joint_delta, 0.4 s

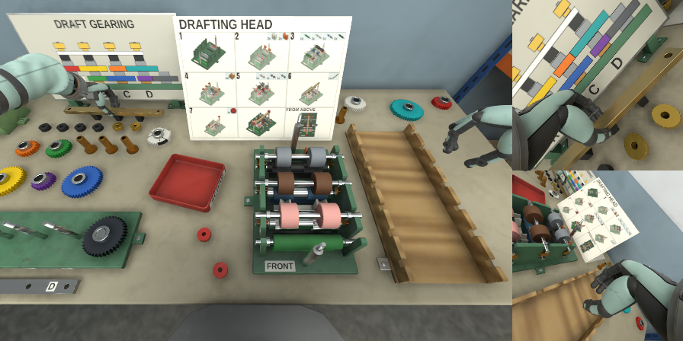R joints 21 72 30 129 125 -116 53, 413 -342 192, 0 0 -100, 91 42 0, 21, tips 13 22 104, 18 56 105, 3 56 105. L joints 90 66 -93 49 121 -42 8, 712 445 36, 1 1 -100, -100 3 -1, 17, tips 13 -24 104, 17 -53 105, 3 -54 105. Torso joints 160. Base. Head 0 42. Camera 198 0 460, 56 0 -83, 0 -100 0

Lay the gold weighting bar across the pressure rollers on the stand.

R496499505502502499500501t500500500i500500500m500500500 L555562489625463471559485t502482495i499512496m500507497 B500500500 E500499
